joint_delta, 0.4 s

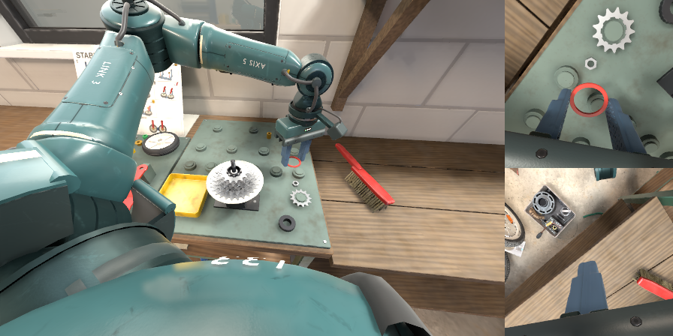R joints 134 62 -109 117 -63 100 -127, 361 -268 194, 0 0 -100, 0 100 0, 0. L joints 116 35 -113 103 -71 78 -61, 446 139 82, 0 0 -100, -83 55 0, 43. Torso joints 290. Base. Head 33 45. Camera 97 45 390, 59 39 -71, 55 -84 0

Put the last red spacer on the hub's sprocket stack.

L606603526622565575525488 B500500500 E499500
